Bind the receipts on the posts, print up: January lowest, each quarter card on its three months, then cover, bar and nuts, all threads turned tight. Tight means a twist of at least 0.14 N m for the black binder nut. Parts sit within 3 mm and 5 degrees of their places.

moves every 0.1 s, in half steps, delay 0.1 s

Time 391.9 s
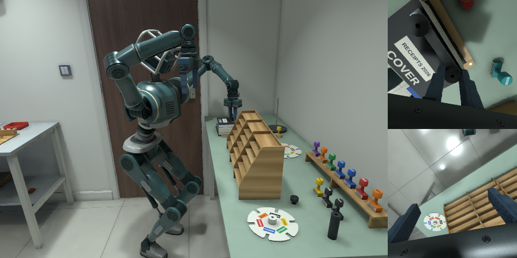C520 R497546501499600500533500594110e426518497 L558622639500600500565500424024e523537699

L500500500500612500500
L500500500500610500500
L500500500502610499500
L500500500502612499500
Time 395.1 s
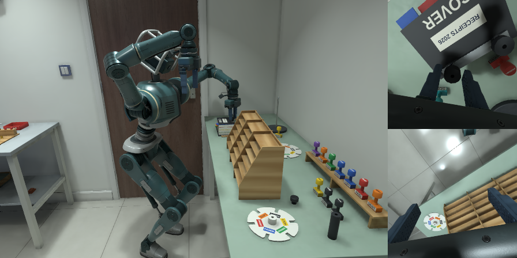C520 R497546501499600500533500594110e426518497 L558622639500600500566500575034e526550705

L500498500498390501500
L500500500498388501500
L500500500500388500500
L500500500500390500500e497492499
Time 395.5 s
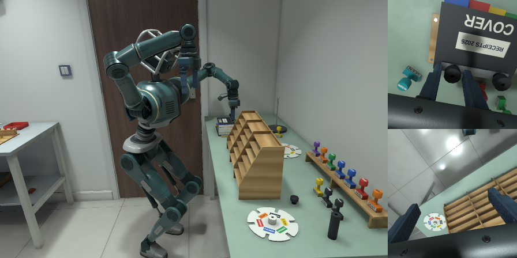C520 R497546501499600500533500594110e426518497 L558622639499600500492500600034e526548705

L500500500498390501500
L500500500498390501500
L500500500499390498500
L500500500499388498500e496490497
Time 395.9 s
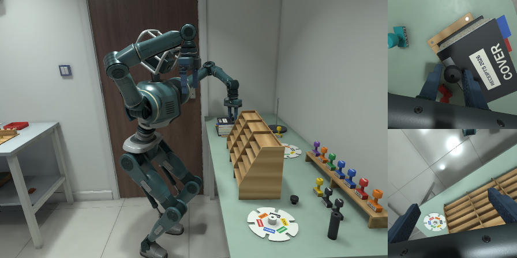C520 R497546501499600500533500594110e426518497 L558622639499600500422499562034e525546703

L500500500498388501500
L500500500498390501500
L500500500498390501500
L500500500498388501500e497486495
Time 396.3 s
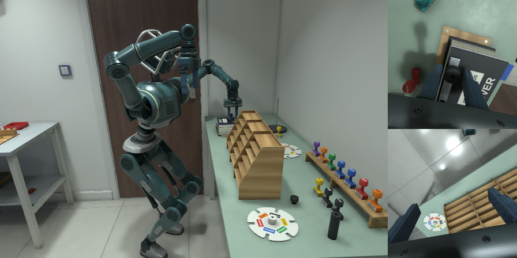C520 R497546501499600500533500594110e426518497 L558622639500600500403500475034e524541702

L500500500498388501500
L500500500500390500500
L500500500500390500500e496482488
L500500500500390500500
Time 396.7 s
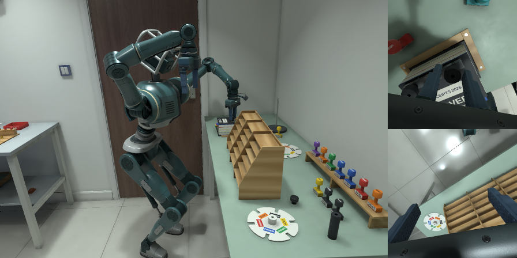C520 R497546501499600500533500594110e426518497 L558622639500600500444500417034e524539700

L500500500498388501500
L500498500498388501500
L500500500500390500500e495478487
L500500500500390500500
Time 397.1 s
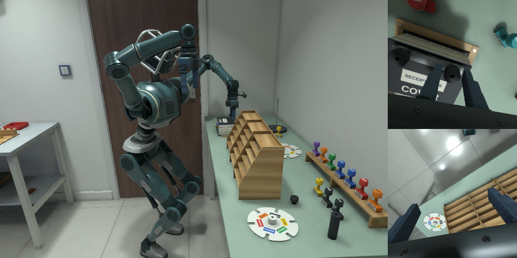C520 R497546501499600500533500594110e426518497 L558622639500600500523500403034e523534697

L500502500498390501500e498494496
L500500500498390501500e500500500
L500500500498388501500e501502502
L499498498500388500500
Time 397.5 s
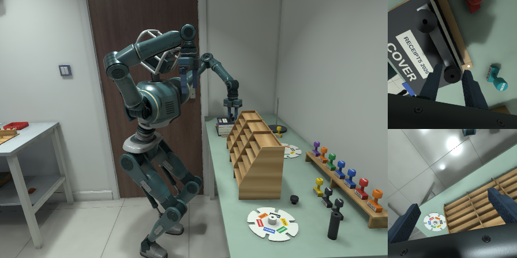C520 R497546501499600500533500594110e426518497 L558622639500600500587500450034e522532696

L497500499500396500500e496482484
L500500500500436500500
L501502502500476500500
hold
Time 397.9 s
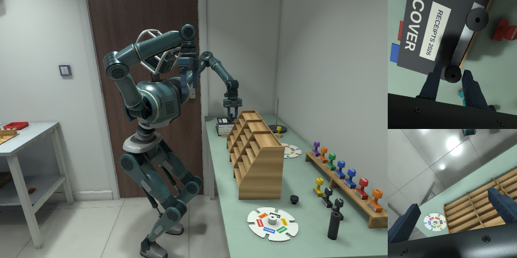C520 R496546501499600500533500594110e426518497 L558622639500600500599500517034e522529694

L500500500500500500485
hold
hold
hold
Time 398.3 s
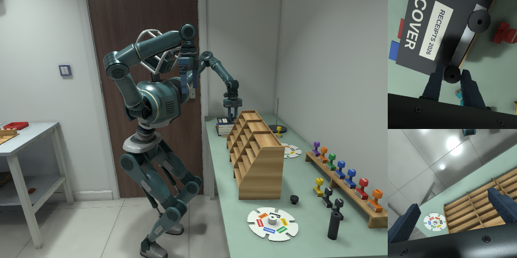C520 R497546501499600500533500594110e426518497 L558622639500600500598500519026e522529693

L500500500500508500500
L500500500500546500492
L500500500500588500500
L500500500500608500500
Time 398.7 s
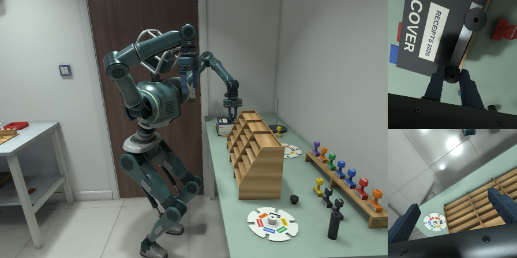C520 R497546501499600500533500594110e426518497 L558622639500600500600500505025e522530694

L500500500502610499500e507530521
L500500500502610499500
L500500500502610499500
L500500500502612499500
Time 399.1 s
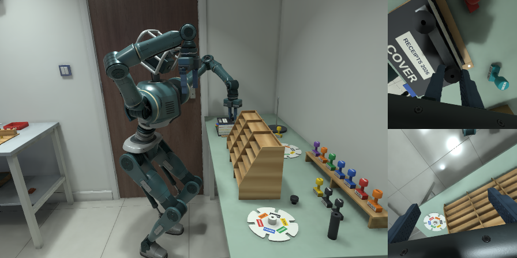C520 R497546501499600500533500594110e426518497 L558622639500600500566500424025e523537699

L500500500502612499500e505524513
L500500500500610500500
L500500500500610500500
L500500500502612499500
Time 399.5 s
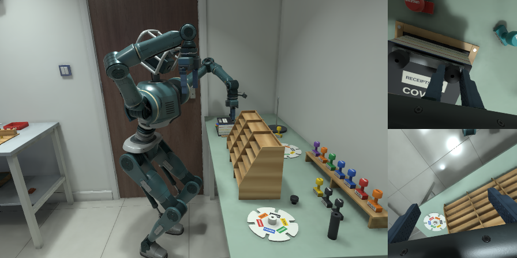C520 R497546501499600500533500594110e426518497 L558622639500600500499500400025e524540701

L500500500502612499500e505518509
L500500500502610499500
L500500500502610499500
L500500500502612499500
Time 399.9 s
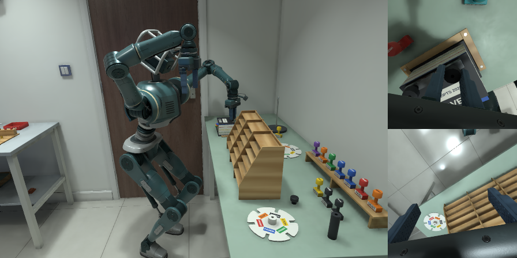C520 R497546501499600500533500594110e426518497 L558622639500600500420500440025e525544703

L500500500502612499500e504518507
L500500500502610499500
L500500500502610499500
L500500500502612499500
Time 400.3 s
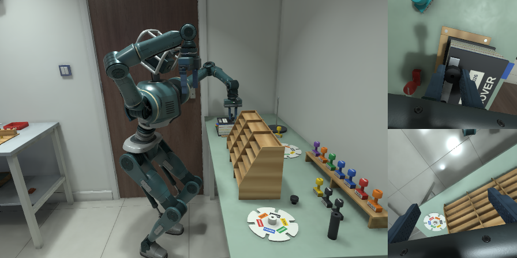C520 R497546501499600500533500594110e426518497 L558622639499600500400499508025e526547704

L500500500502612499500e501514506
L500500500502610499500
L500500500500610500500
L500500500500612500500e498494501
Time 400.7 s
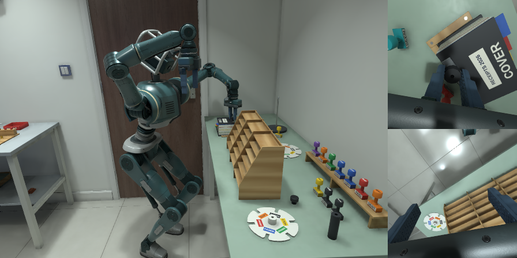C520 R497546501499600500533500594110e426518497 L558622639499600500438499578025e526549705

L500500500502612499500
L500500500502612499500
L500500500502610499500
L500500500502610499500
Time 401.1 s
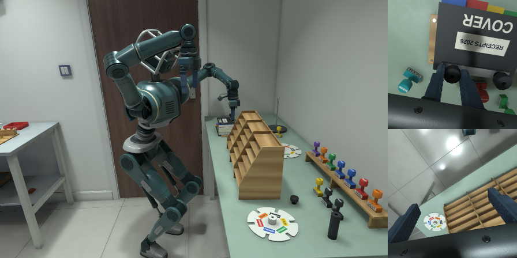C520 R497546501499600500533500594110e426518497 L558622639500600500526500597025e526549705

L500500500502604499500e502512504
L500500500500566500500
L500500500500524500500
hold
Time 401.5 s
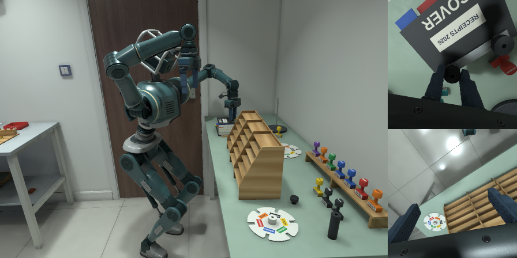C520 R497546501499600500533500594110e426518497 L558622639500600500575501567025e526551706

hold
L500500500500500500510
L500500500500500500508
hold
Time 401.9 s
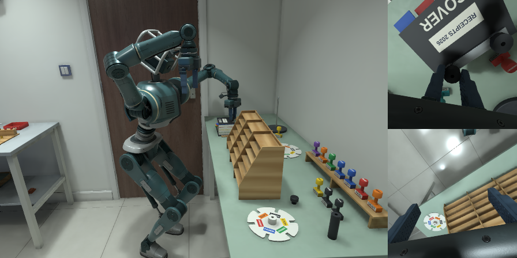C520 R497546501499600500533500594110e426518497 L558622639500600500576500565027e526551706

hold
L500500500500478500500
L500500500500436500500
L500500500500408500500
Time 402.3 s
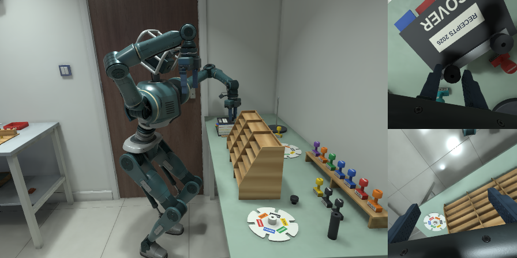C520 R497546501499600500533500594110e426518497 L558622639500600500572500570033e526551705

L500500500500400500500e499494498
L500500500498398501500
L500500500498396501500
L500500500500396500500
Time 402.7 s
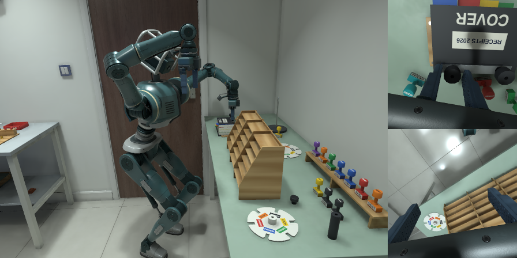C520 R497546501499600500533500594110e426518497 L558622639500600500509500600033e526549705

L500500500500398500500e499492498
L500500500497398499500
L500500500497398499500
L500500500498398501500
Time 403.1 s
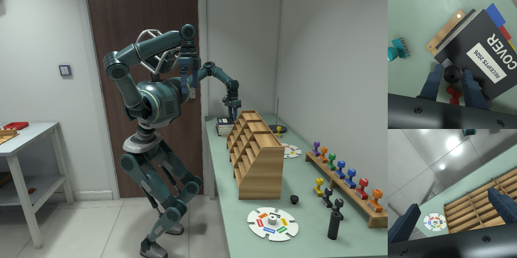C520 R497546501499600500533500594110e426518497 L558622639500600500437500578033e525547704

L500500500498398501500
L500500500500398500500e498490496
L499500498500398500500
L500500500498396501500
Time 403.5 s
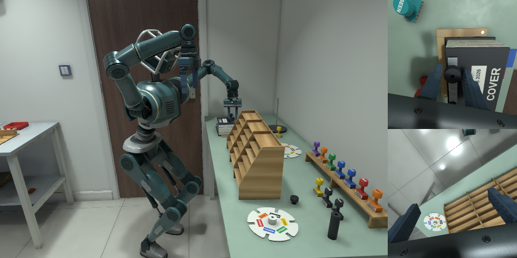C520 R497546501499600500533500594110e426518497 L558622639500600500401500513033e525544703

L500500500498396501500
L500500500498398501500e496486493
L500500500500398500500
L500500500500398500500
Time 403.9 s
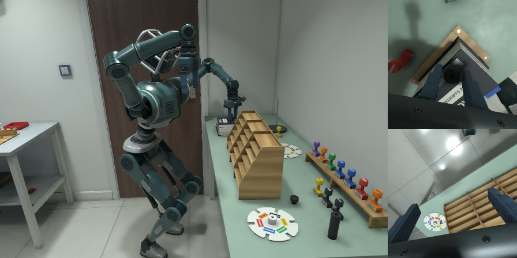C520 R497546501499600500533500594110e426518497 L558622639500600500425500434033e524539700

L500500500500398500500e497484490
L500500500498398501500
L500500500498398501500
L500498500500420500500
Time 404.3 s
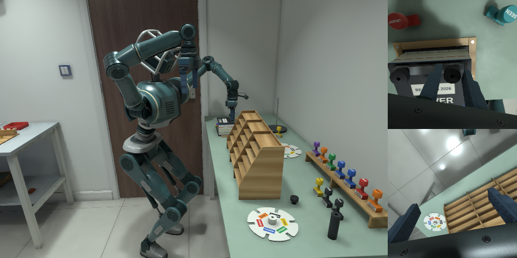C520 R497546501499600500533500594110e426518497 L558622639500600500482500402033e523537699

L500500500500460500500
hold
L500500500
L500500500500500500486
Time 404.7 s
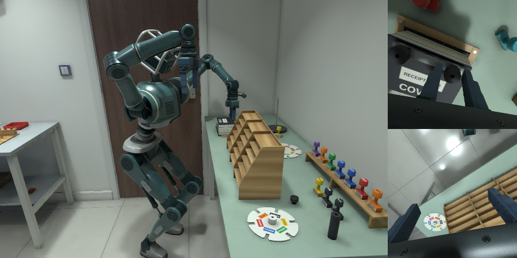C520 R497546501499600500533500594110e426518497 L558622639500600500519500402033e523534697

hold
L500500500
hold
L500500500500526500500
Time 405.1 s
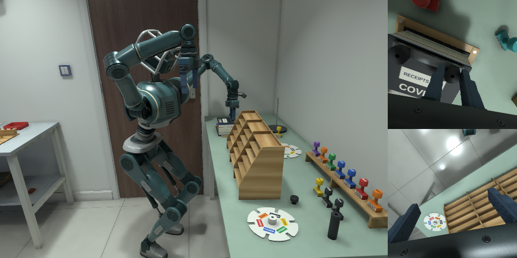C520 R497546501499600500533500594110e426518497 L558622639500600500519500402025e523534697

L500500500502570499492
L500500500502600499500e507524517
L500500500500610500500
L500500500500610500500
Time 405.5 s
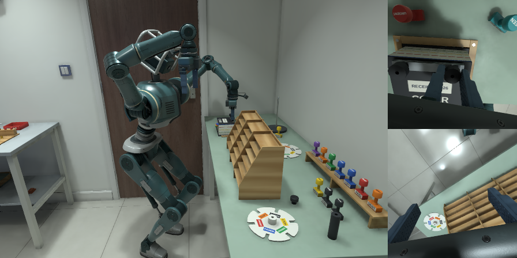C520 R497546501499600500533500594110e426518497 L558622639500600500476500403025e524537699

L500500500502610499500
L500500500502612499500
L500500500502612499500e504522512
L500500500502612499500
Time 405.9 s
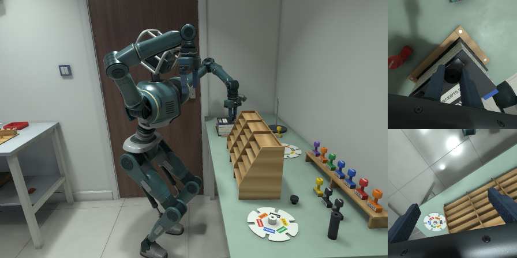C520 R497546501499600500533500594110e426518496 L558622639499600500412500452025e524541701

L500500500502612499500
L500500500502612499500
L500500500500610500500
L500500500500610500500e501518511
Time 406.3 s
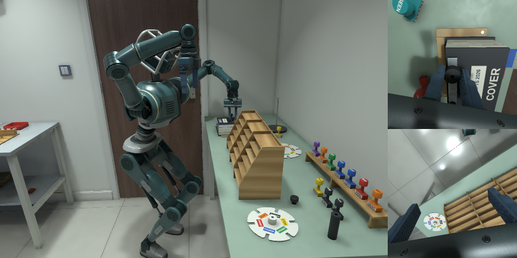C520 R497546501499600500533500594110e426518497 L558622639500600501405499532025e525544703

L500500500502612499500
L500500500502614499500
L500500500500614500500
L500500500500588500500e501514506
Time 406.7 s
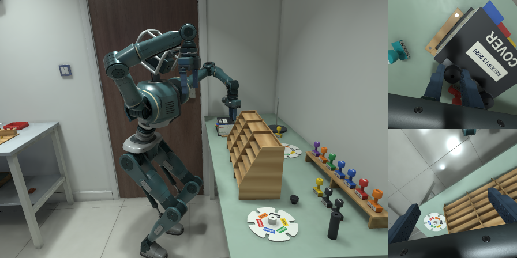C520 R497546501499600500533500594110e426518497 L558622639500600501459499591026e526547704

L500500500500542500500
hold
hold
L500500500500544500500
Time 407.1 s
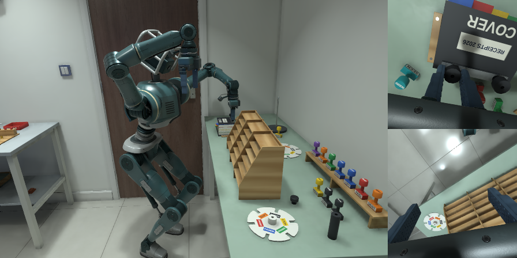C520 R497546501499600500533500594110e426518497 L558622639500600500497500600025e526549705

L500500500500588500500
L500500500502606499490
L500500500502600499490e504512503
L500500500500564500500
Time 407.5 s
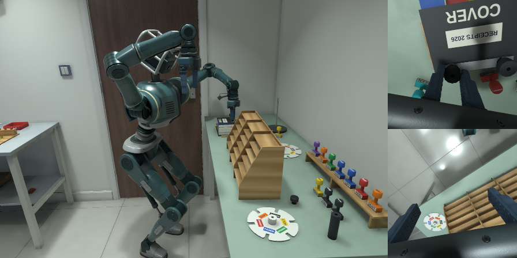C520 R497546501499600500533500594110e426518497 L558622639500600500545500589025e526549705

L501500502500526500500
hold
hold
hold
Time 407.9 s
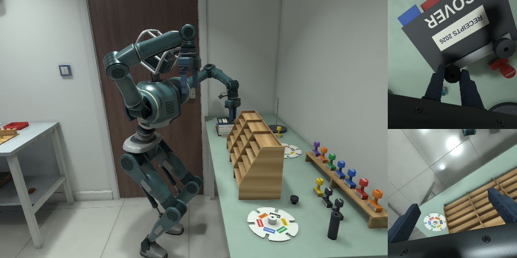C520 R497546501499600500533500594110e426518497 L558622639500600500568500573024e526551705

hold
L501500502500502500512
hold
hold
L501500502502500499500
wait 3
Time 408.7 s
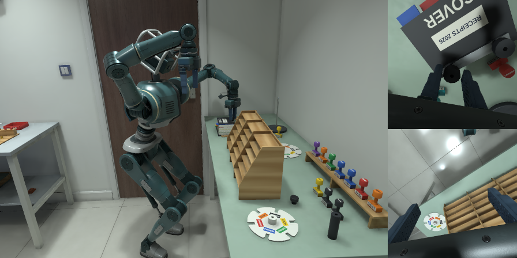C520 R497546501499600500533500594110e426518497 L558622639500600500569500573036e526551705

hold
L499494498
L497484499
L498464501
L500442500
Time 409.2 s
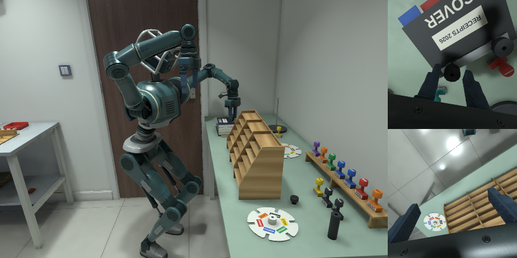C520 R497546501499600500533500594110e426518497 L558621639500600500569500573036e526550705

L500424500500500500524
L500412500
L500412500
L500418500e491480496
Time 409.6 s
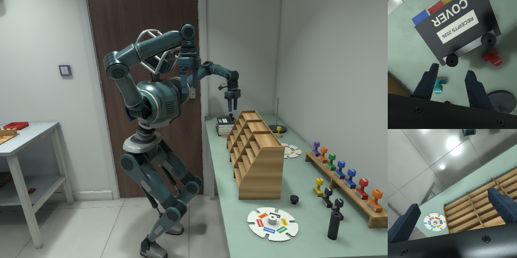C520 R497546501499600500533500594110e426518497 L558603639500600500569500573053e522543706

L498434501
L500456500
L500476500
L500490500
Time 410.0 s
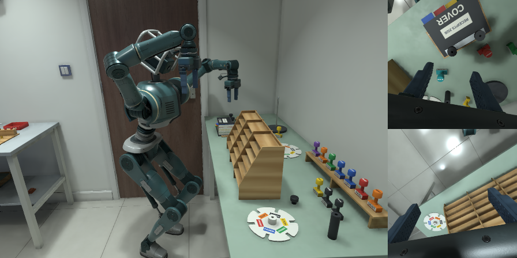C520 R497546501499600500533500594110e426518497 L558591639500600500569500573060e521541705

hold
hold
hold
hold
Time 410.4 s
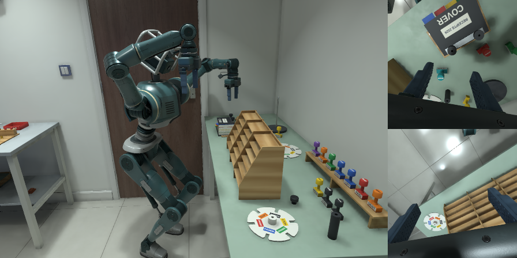C520 R497546501499600500533500594110e426518497 L558590639500600500569500573060e521541705

hold
hold
hold
hold
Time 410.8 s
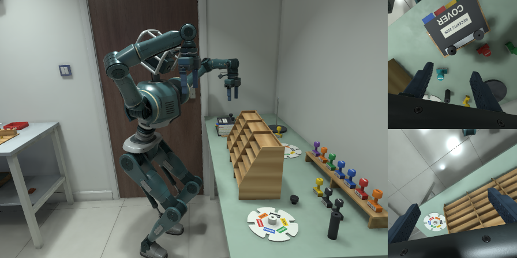C520 R497546501499600500533500594110e426518497 L558590639500600500569500573060e521541705

hold
hold
hold
hold
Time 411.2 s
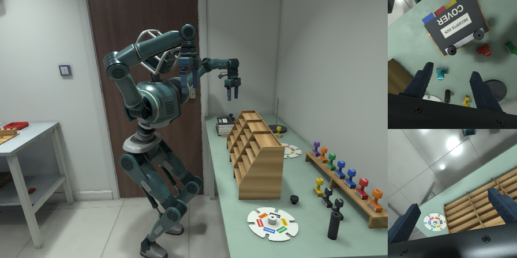C520 R497546501499600500533500594110e426518497 L558590639500600500569500573060e521541705

done
